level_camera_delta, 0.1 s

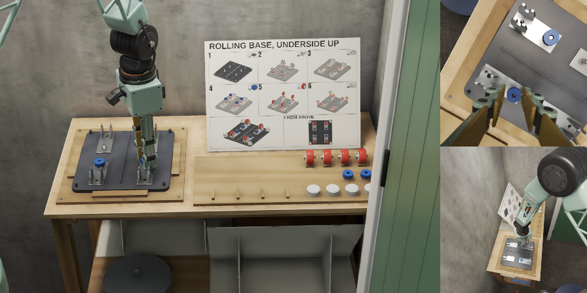R -216 1089 1491, 0 100 0, -41 0 91, 35. Base. Camera 1145, -1 58 81, 100 2 0

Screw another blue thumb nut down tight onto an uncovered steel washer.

R500500500501501500480 B500500500
